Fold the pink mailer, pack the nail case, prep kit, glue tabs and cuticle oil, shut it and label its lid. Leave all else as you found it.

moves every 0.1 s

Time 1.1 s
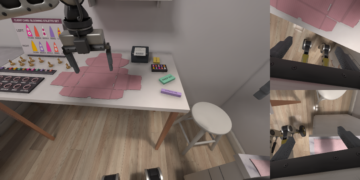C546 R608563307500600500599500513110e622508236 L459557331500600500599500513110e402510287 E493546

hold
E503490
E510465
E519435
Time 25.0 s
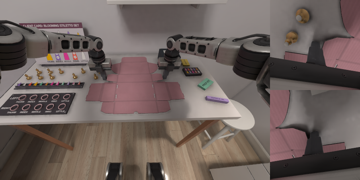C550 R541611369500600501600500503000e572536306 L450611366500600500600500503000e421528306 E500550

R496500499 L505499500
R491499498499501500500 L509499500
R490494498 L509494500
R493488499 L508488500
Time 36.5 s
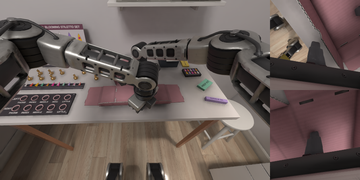C550 R502612348500599489504489401000e553534310 L503601310499599514568491573000e434528309 E500550

L499502503
hold
hold
hold
R500507493 L496482497500493499510
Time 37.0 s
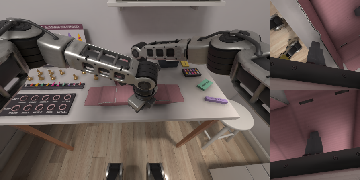C550 R502612348500599489504489401000e553534310 L503601311499599514568491573000e434529309 E500550

R501491495 L488466493500486498516
R508471494 L473472496501484498500
R517455493500500501511 L459490501501486498507
R526458486504497501500e541465494 L452501505500486498500e451497487
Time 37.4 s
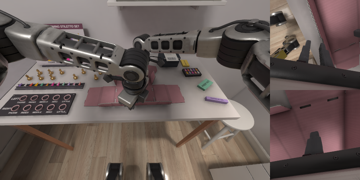C550 R505601345500599487505487401000e560527309 L493591309499599515551488585023e422523306 E500550

R531466479508495501522 L450503505499486498506e450498482
R534475472510493500500 L451502505500486498500e453499479
R535483469510492500507 L451502505500486499507
R534494465509492500500 L451502505500486499500
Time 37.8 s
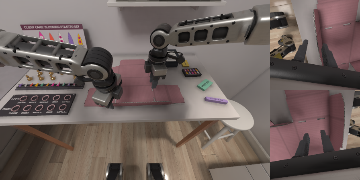C550 R519590334500600501514501401029e581515302 L472592311500599514532487594036e401524297 E500550

R534506462508491500507 L454503504500487499500
R534510460507491500500 L471502503500492499500
R531510462507491499500
R519506475
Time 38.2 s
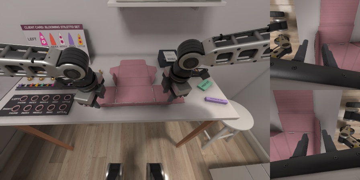C550 R533592318499599513527513405036e599515291 L459593312500599514520486597036e390525289 E500550

R506503491501498500500
R500501500
R500501500
L500500500
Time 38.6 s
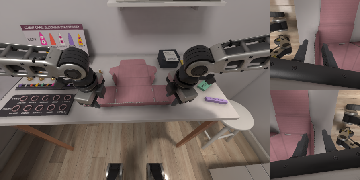C550 R535593315499599514529514405036e601515289 L459593312499599514520486597036e390525289 E500550

hold
L499500499
hold
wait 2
R500509502500500500496 L500509502500500500496
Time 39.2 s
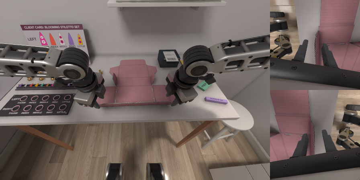C550 R535593315499599514529514405036e601515289 L459593312499599514520486597036e390525289 E500550

R500518505500500499486 L500518504500500500486
R500521507 L500521506
R499518507500500500497 L500518506500500500497
R499512504e495503504 L500513504e503503503
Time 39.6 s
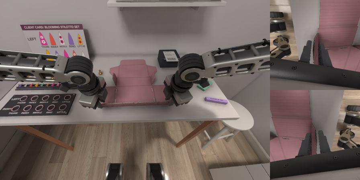C550 R535601318500599514529513405019e599519292 L459600314499599514520487597019e391529290 E500550

R500507503500500500481 L500507504500500500481
R500501506500500500500 L500501507
R499501509499498500500 L500500509499502500500
R498502515499488498500 L500501517499512502500
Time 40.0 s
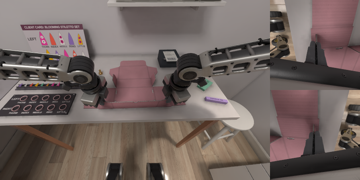C550 R534601321499599514529514405002e598518293 L459601317500599514520486597002e392528291 E500550

R496501522500477496500 L503500524500524504500
R493500522500466494500 L506500524500536506500
R490500518500459494500e484496510 L510499521500543507500e516493513
R487500515501456493500 L513499519500546507500e519493513
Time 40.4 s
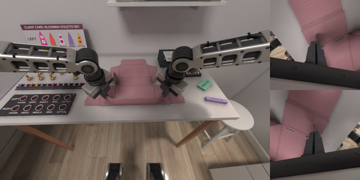C550 R532600328499599513562511422002e593517296 L461600325500599514556489582002e396526294 E500550

R485500513501455493500 L515500517500547507500e518494512
R483501510500455494500 L517500513500547507500
R482501508501455494500 L518500511501547507500
R481501504501455494500e483497509 L519501507501547507500
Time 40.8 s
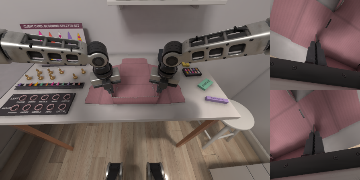C550 R525599333500599513599502484002e586516300 L468599332500599513598498519002e404524299 E500550

R481502502501455494500e481496509 L519501504501547506500
R482502499501455494500 L519502500501547506500
R483503495500455494500 L518502497500546506500
R484503492500455494500 L516502494501546507500e514498506
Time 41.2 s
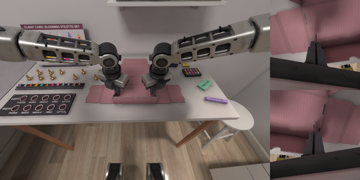C550 R517600332500599514587493548002e579516303 L476600332500599513588506453002e411524302 E500550

R486503489500454494500 L514503490501546506500e511495504
R488504486501454494500 L512503486501546506500
R491504485500456494500e493497502 L510503485500543506500
R495504490499470495500 L506503490500530505500
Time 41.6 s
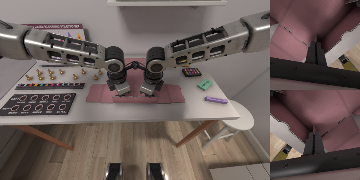C550 R512600327500599514539487591002e576515304 L481600327500599514539513409002e414522304 E500550

L502502496500512502500
R503501505500515502500 L497501506500485498500
R507500513500537505500 L493500513500462495500
R512499515501549507500e509502497 L488499516502450493500e491502497
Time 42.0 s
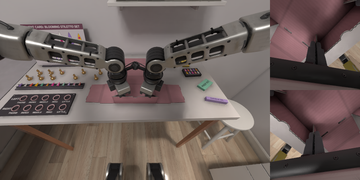C550 R512600327500599514545487589002e576516304 L481600327500599514545512411002e414523304 E500550

R515499513504550508500e512499495 L485498513504449492500e489500496
R517499509505549508500e515499494 L483498509505451491500e484501493
R518499506505548509524e517501493 L482498506505452491524e482503492
R518500503505546510500e518502492 L482499503505454491500e482504491
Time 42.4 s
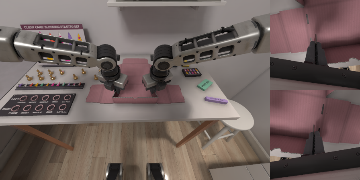C550 R519599332500598520596494529006e582516302 L473599332500598520596505472019e408523301 E500550

R517497499504541509500e518501491 L483496500505459491500e483502491
R511483495503525506500e514493491 L490483496503475494500
R504472493501509502500 L496472493
R501478495 L500479494
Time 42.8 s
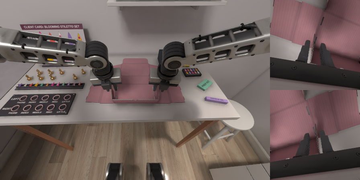C550 R524593331500597525599503490026e588513298 L469593331500597525599497511026e402521297 E500550

L500493498
R500500500
R500500500500500500500
R503500501499499500488 L497500501498501500489
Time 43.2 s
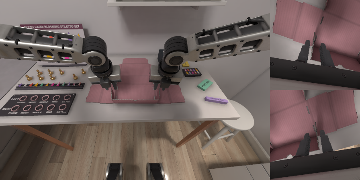C550 R524591330500597524600502490026e588512297 L469591330500597524599497510026e402520297 E500550

R521502507490496499500 L479502506490504501500
R540505512482493499490 L460504512482507501492
R549509514483493500500 L451508514483507500500
R550513513488495500493 L450513514488505500494
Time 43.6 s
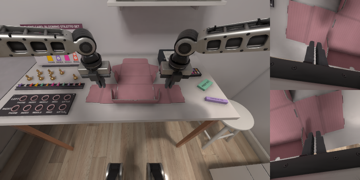C550 R535592334500600508600500497007e595515294 L458592334500600508600499504006e396522293 E500550

R549517513e516509489 L450518513494503501500
R548521513 L451521512e483509486
R545527510 L455528509e485510487
R539530505 L461530506e489510489
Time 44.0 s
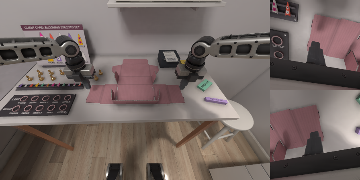C550 R558602340500600500600500500000e602520289 L435602339500600500600500500000e389528288 E500550

R524521502 L477521503
R508507501 L492507501
hold
L500500500
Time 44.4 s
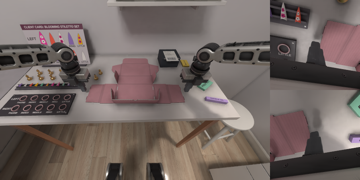C550 R564607340500600501600500500000e604523287 L429607340500600500600500500000e387528286 E500550

hold
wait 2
L501499500
hold
hold
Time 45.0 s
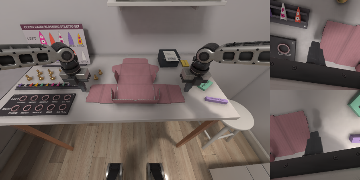C550 R564607340500600501600500500000e604523287 L429606340500600500600500500000e387528286 E500550

hold
R501508500499499500500 L500509501
R501516500 L501517501
R500516500 L502517501
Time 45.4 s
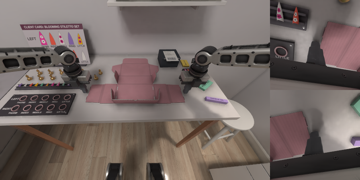C550 R564611340500600500600500501000e604524288 L429611340500600500600500500000e388530286 E500550

R498509500 L503510500
R494504500 L506504500
R492502500 L508501500
R493501500 L507501500
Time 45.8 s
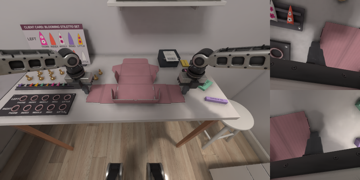C550 R563612340501600500600499500000e602525290 L431612340499600500600501501000e389531288 E500550

L504501500500501499500
hold
hold
R494499500 L504498500
R494495500 L505495500
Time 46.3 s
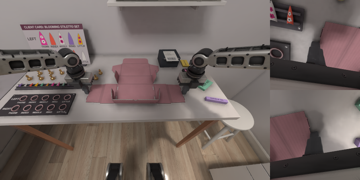C550 R563612340501600500600499500000e602525290 L431612340499600500600501500000e389531288 E500550

R494489500 L506489500
R492484500 L508484500
R489481500 L511481500
R485479500 L514479500
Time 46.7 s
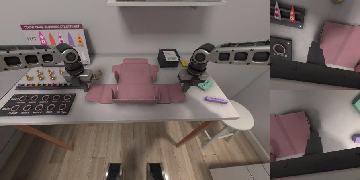C550 R562607340502600500600498500000e603523289 L432607340498600500600502500000e389529288 E500550

R481479500 L519479500e505489504
R481482500 L519482500
R498496500 L502496500
R517512500e508503493 L483512500
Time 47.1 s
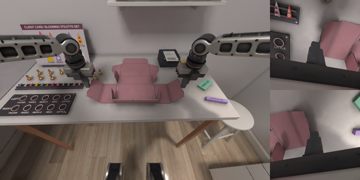C550 R558600340501600500600499500000e602520289 L435600340499600500600501500000e390526289 E500550

R521528500 L479528500
R512535500 L488536500
R505527500 L495527500
L499510500
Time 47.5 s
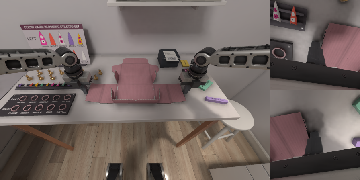C550 R564612340500600499600500501000e603525288 L429612340500600500600500500000e388531287 E500550

R500500500
hold
hold
hold
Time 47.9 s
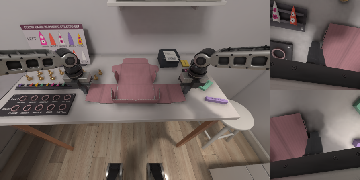C550 R564612340500600500600500501000e603526289 L429612340500600500600500500000e388531287 E500550

R496500500 L504500500
R492499500 L508499500500499500500
R491494501 L509493500
R492485501 L508484500
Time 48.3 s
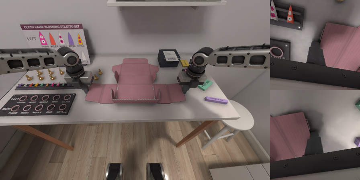C550 R562610340501600500600499500000e602525289 L431610340499600500600501501000e389531288 E500550

R487472500 L513472500
R482463500e497482501 L518464501e505482504
R476462500e492479504 L524462501
R471464500 L529464500
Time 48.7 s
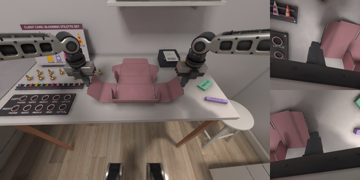C550 R554596340500600500600500500000e601518290 L439596340500600500600500501000e390524289 E500550

R466468500500500502500 L534468500500500498500
R462473501500501505500 L538473500500500495500
R458480500500500508500 L542480500500500492500
R455487500500500511500 L546487501500500489500
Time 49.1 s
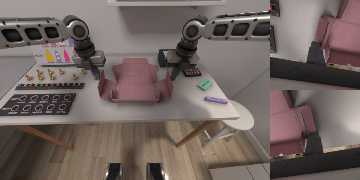C550 R538585340492600500600508500000e596514294 L456585340508600500600492500000e396521293 E500550

R452495500500500514500e489504509 L548495501500500486500e514503510
R451503501500500516500e489509509 L549502500500500484500e511508509
R452509501500500516500e489514510 L548509500500500484500e512514508
R461512500500500513500e490515509 L540512500500500487500e512515507
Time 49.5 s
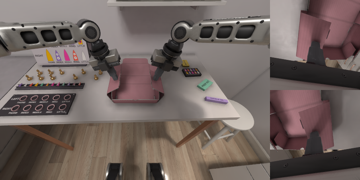C550 R517587340471596500596529500000e590518298 L476587340529596500596471500000e402524297 E500550

R493502500500500504500 L507502500500500497500
R527490500500500493500 L472490500500500506500
R546487500500500487500 L453488500500500512500
R550493500500500486500 L450494500500500515500
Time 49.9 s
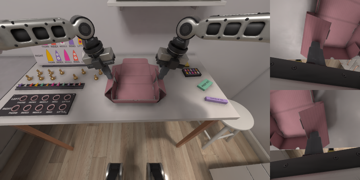C550 R528584341480598500598520500000e593517296 L465584341520598500598480500000e399523296 E500550

R550503500500500486500e513491489 L451502500500500514500e488490490
R548510500500500488500e512495490 L452509500500500512500
R546517500500500489500e512502491 L453517500500500511500
R541520500500500491500e511505492 L459521500500500509500
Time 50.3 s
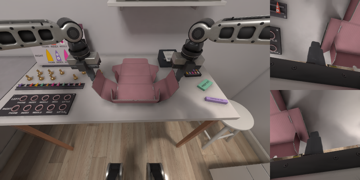C550 R548589340497600500600503500000e599515291 L445589340503600500600497500000e393521291 E500550

R526515499499500494500 L475515500499500506500
R509505500 L491505500
hold
hold
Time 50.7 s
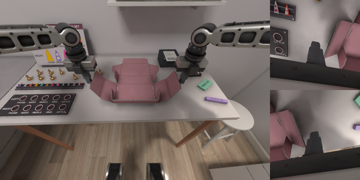C550 R553591340500600499600500500000e600516290 L441591340500600499600500501000e391522290 E500550

R501483504501489500500 L504481501501500500510
R501469508501477501519 L511465501501500500536
R492471514501468501500 L528470500
R481485519500463500540e480495515 L545488500500500500529
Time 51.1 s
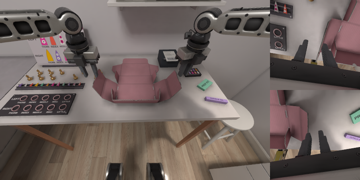C550 R551581345499600501594500535033e599514291 L449581341500600501600500500050e394518292 E500550

R472495522500460499524e472499521 L554500501
R469499522500459500534e470503521 L555506500500500499515
R468502522500459500500e467506521 L554510499
R467504522501459500525e466509520 L553513500500500500505
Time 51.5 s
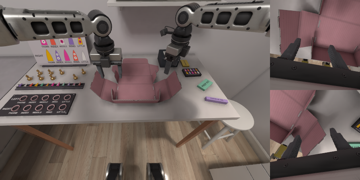C550 R537581354500600500558500582088e586515299 L472584340500600500600500501076e409518301 E500550

R468510520501461500500e467511517 L551519501
R471517517501463500513e469515515 L549525500500500500504
R475526514501467500500e472517512 L547528500
R479529510501472500500 L544526500
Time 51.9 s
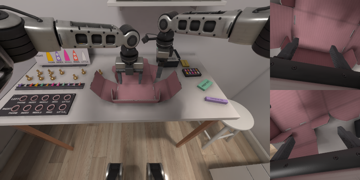C550 R526589361500600500510500599110e573521306 L493594341500600500600500501080e428524308 E500550

R488520505500483500500 L528516500
R495507502 L510506500
R499500500501499500500 L500500500
hold
